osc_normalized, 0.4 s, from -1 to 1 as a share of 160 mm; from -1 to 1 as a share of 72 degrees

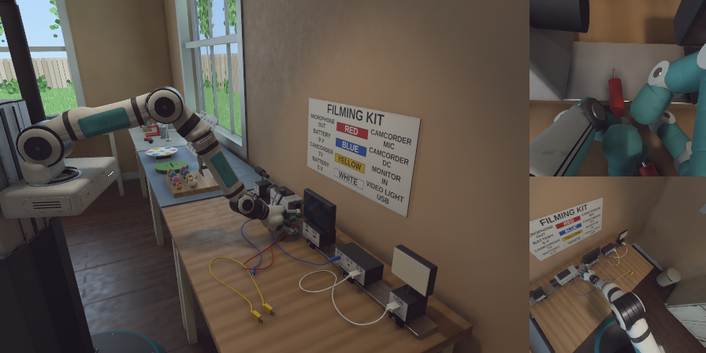R 805 156 31, 77 32 -56, -18 -72 -67, 30, tips 0 23 109, 26 -8 108, 13 18 147, 16 -19 81, -25 -9 146. Base. Camera 625 -966 649, 6 94 -34, 100 -7 -2

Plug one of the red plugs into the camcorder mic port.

[-0.019, -0.013, -0.034, -0.007, 0.010, 0.047, 0.59, 0.000, 0.000, 0.000, 0.000, 0.000, 0.000, 0.000, 0.000, 0.000, 0.000, 0.000, 0.000, 0.012, 0.011, 0.000, 0.000, 0.000, 0.000]
